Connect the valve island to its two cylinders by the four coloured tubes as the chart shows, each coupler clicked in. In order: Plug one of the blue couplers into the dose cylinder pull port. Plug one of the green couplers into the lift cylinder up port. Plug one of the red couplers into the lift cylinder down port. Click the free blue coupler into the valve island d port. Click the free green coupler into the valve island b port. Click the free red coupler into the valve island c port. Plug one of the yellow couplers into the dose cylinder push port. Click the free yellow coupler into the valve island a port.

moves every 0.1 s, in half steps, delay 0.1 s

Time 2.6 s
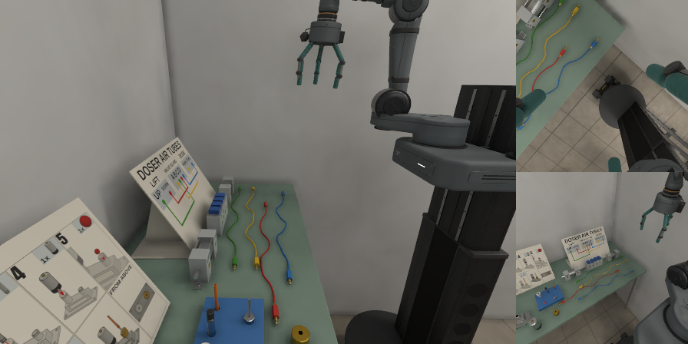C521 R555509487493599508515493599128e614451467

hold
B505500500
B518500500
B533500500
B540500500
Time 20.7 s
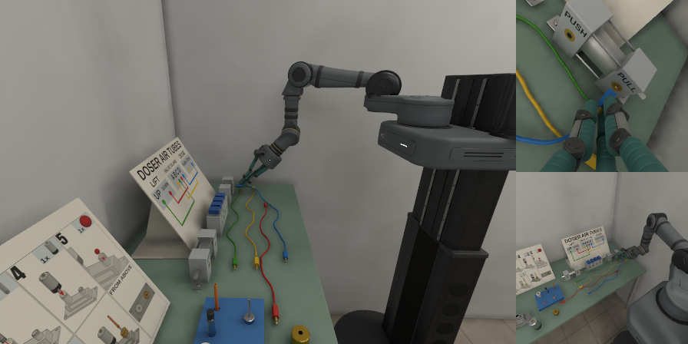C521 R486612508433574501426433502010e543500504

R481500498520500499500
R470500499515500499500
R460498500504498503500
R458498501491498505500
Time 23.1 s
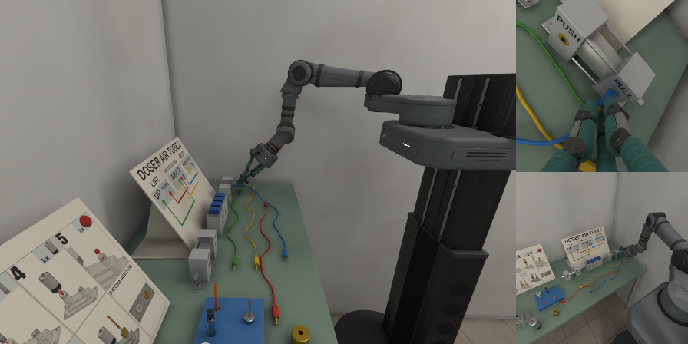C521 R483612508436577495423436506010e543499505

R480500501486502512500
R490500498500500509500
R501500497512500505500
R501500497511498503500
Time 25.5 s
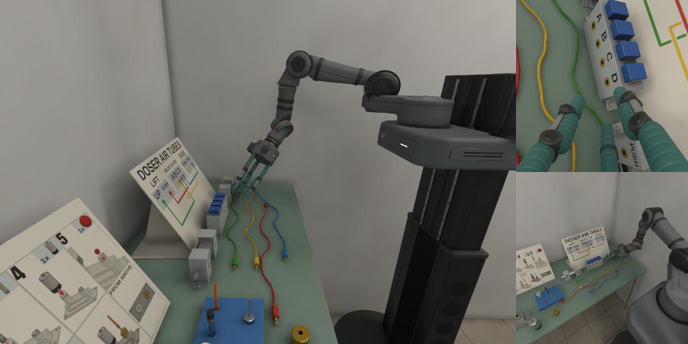C521 R486602461449572453443431455042e538492492

R499498388500462500500
R499498388500462500500
R499500388501460502500
R498502386501460502500
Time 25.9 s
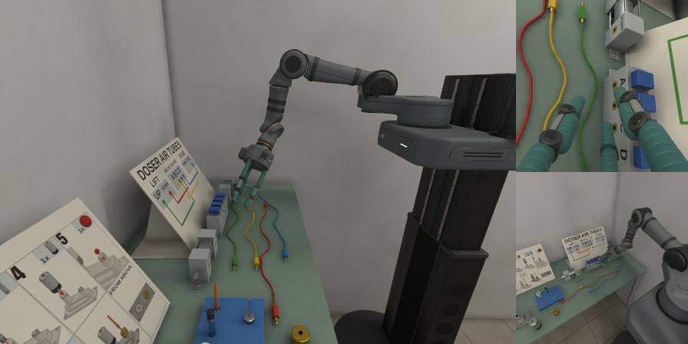C521 R486602440462573443456431442042e532492482

R497500389501462502500
R497500389499462503500e475516430
R499504393501462502500e480524429
R499514402501462502500e474534432
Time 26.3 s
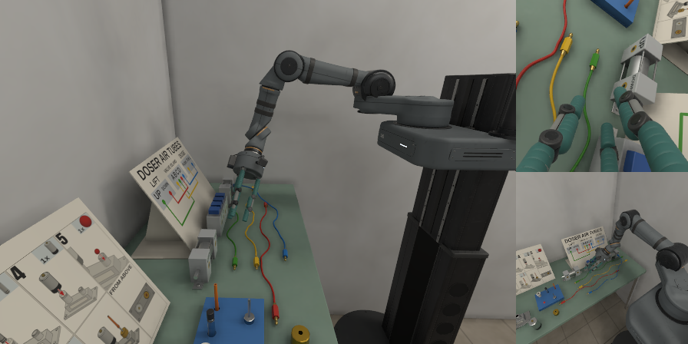C521 R485602413482573434478431430042e525496463

R498530420501462502500
R500546442501464502500
R501546466501472502500
R500536482500482500500
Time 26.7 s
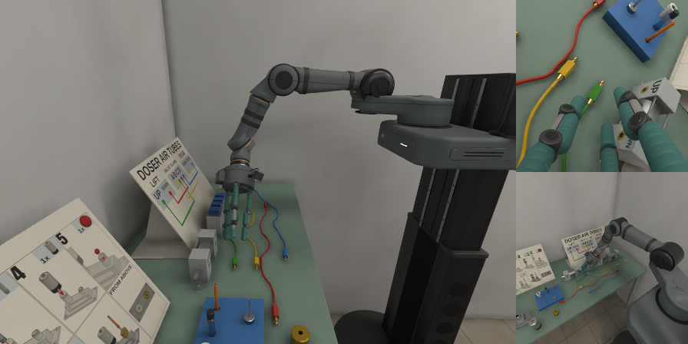C521 R485609400497573432496432427043e520505454

R501518493500492500500
R501506497
R498500501499500503500
hold
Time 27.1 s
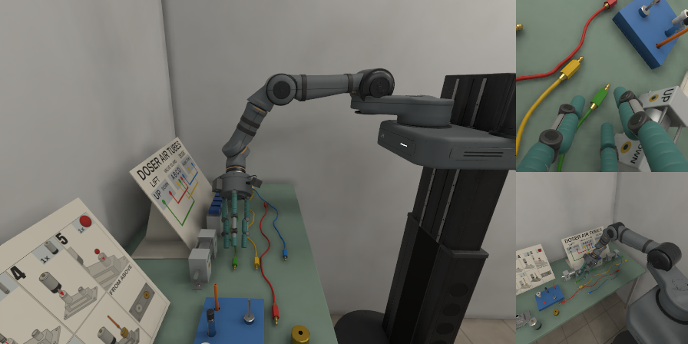C521 R485613398501573432501432427042e518512451

hold
R500514491500500500478
R500530482
R502536481
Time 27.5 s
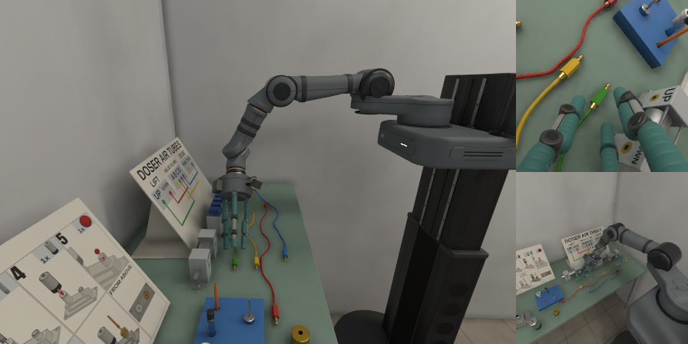C521 R485616397502573432501431427036e518515450

R499530489
R500522496
R500516500503500501480
R501512497
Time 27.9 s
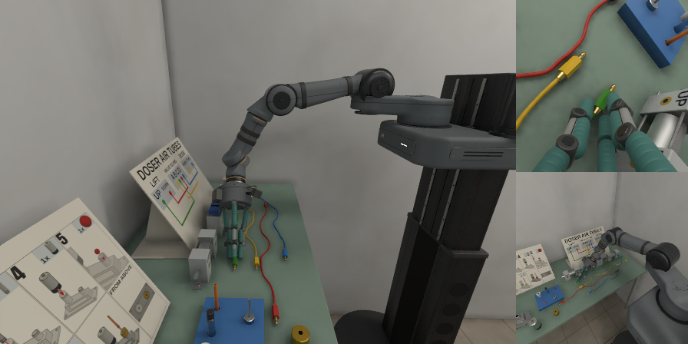C521 R484620395501573432502432427017e518519448

hold
hold
hold
R504506495
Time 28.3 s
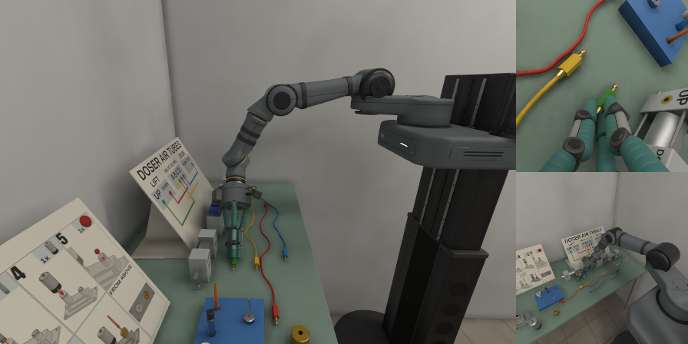C521 R484620395501573432502432427010e518519448

R504500495
R504486495
R501470497
R500464500
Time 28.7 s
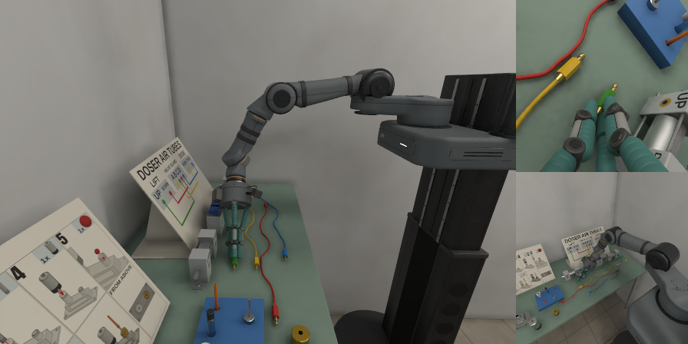C521 R485617395501574433501433426010e518515448

R503470501
R501484502
R500494500
hold
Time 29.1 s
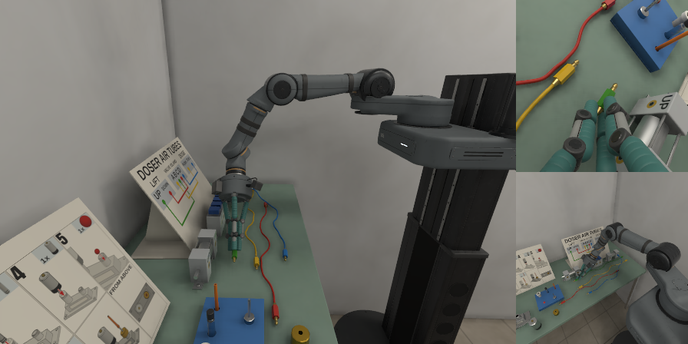C521 R485613395501574432502432426010e518511448

hold
hold
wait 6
R498494496498510501500
R500488491498520501500
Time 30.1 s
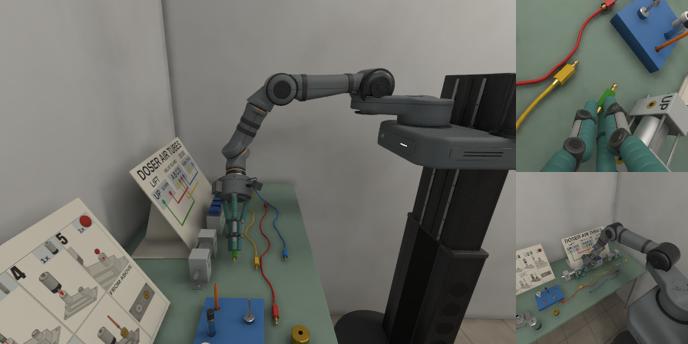C521 R485613395499573432500432427010e518510448

R502486486500528500500
R503488485500534500500e527470491
R503494485500538500500
R506496486500538500500
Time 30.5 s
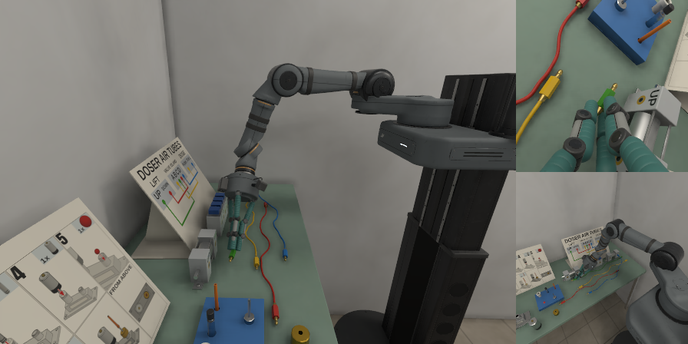C521 R485611391483573434482432429010e523504446

R506498486500538500500
R505502484500538500500
R503502485500538500500
R504500487498538501500
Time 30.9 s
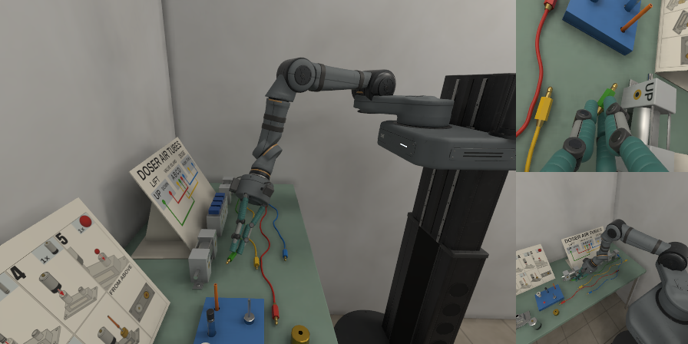C521 R487611388466573441463432436010e531501439

R504498487500540500500
R503500485501540502500
R503500485501538502500
R503500485500538500500
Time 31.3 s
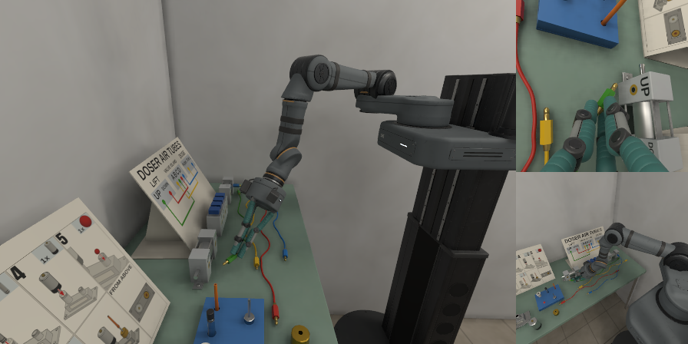C521 R488611385452573451449432448010e537501432

R503500485500540500500
R503500485501540502500
R503500485501540502500
R503498483501540502500
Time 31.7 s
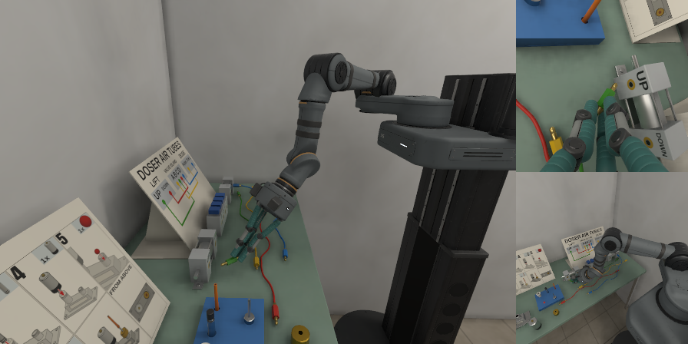C521 R490611382440573468435432466010e546500417

R503498483501538502500
R503500483501538502500
R497502486500540500500
R492502488500538500500
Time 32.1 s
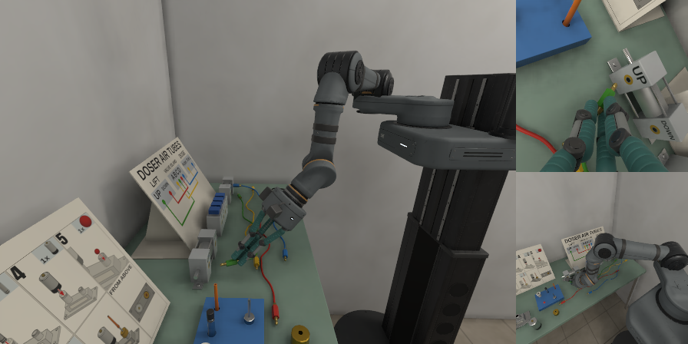C521 R491611379434573484429432483010e550501407

R483504493501536502500
R478506496501534502500
R479506497499526503500
R483504497499518503500
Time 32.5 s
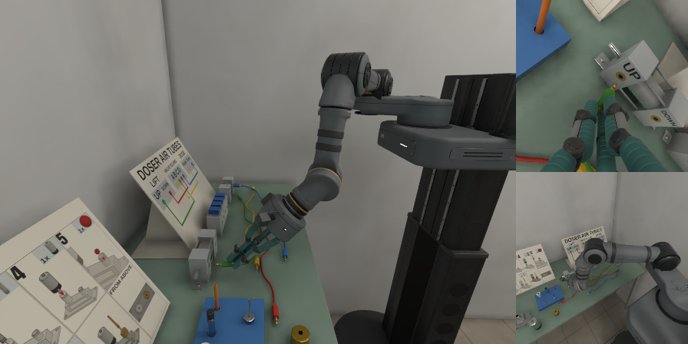C521 R487612378432573501427432501010e550502395

R489500501500510500500
R496498500500504500500
hold
R500500500
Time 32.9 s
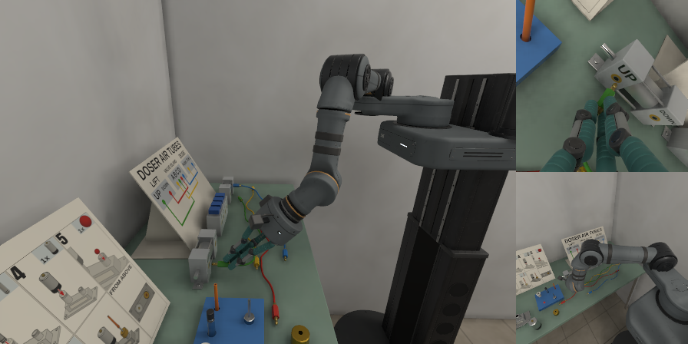C521 R486612378432573505427431505010e548504391

hold
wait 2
R498502496500502500500
R494502492
R490502494500502500500
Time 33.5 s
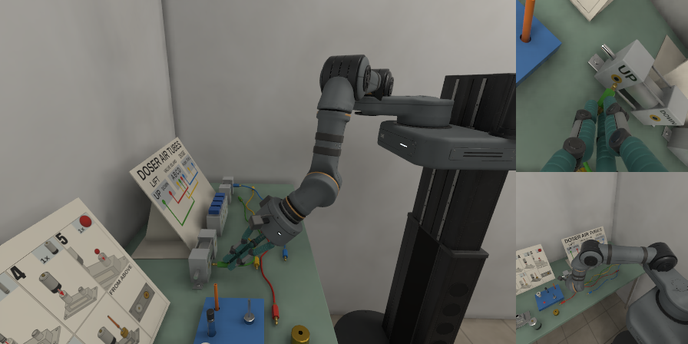C521 R485612377432573506428431506010e548504391

R487500497
R487500502
R489500501
R492500502
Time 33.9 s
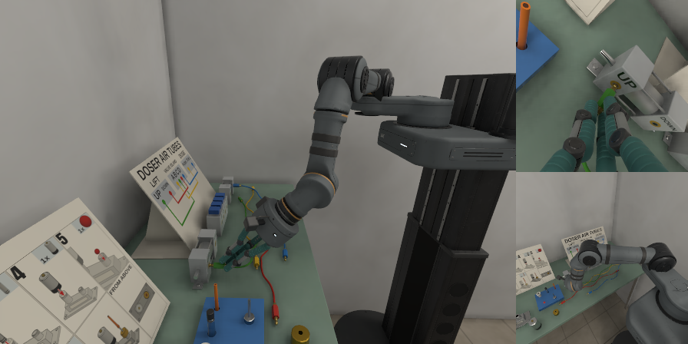C521 R483612377432573506427431506010e547505391

hold
hold
hold
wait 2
R487500502509500500500
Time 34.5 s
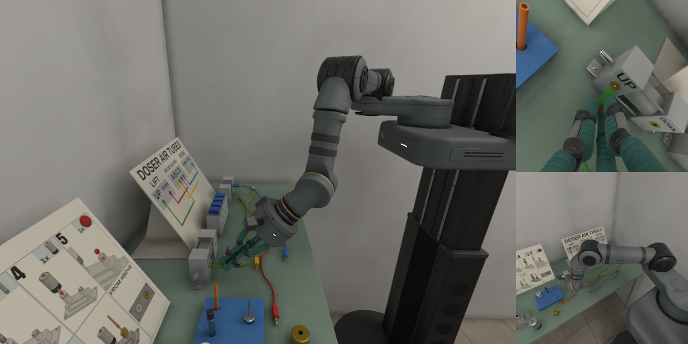C521 R483612377432573506427432506010e546505391

R480500501518500500500
R473500500516502501500
R467500501505502502500
R455498505488500504500
